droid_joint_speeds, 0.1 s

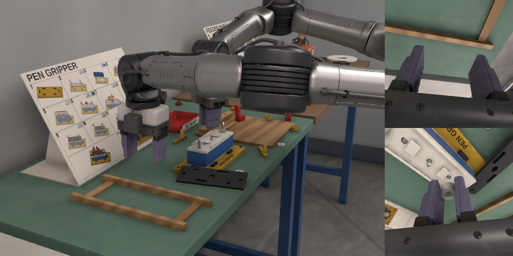R joints 104 24 -109 93 103 -76 28, 545 -84 125, 0 0 -100, -60 80 0, 18. L joints 100 27 -106 71 102 -83 114, 645 188 138, 0 0 -100, -95 31 0, 62. Torso joints 286. Base. Camera 379 1118 518, 16 -93 -32, -99 -17 0

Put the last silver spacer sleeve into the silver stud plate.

[-0.10, -0.22, 0.04, -0.29, -0.01, -0.02, -0.05, 0.86, 0.00, 0.00, 0.00, 0.01, 0.00, 0.00, 0.01, 0.34, 0.000, 0.000, 0.000, 0.00]
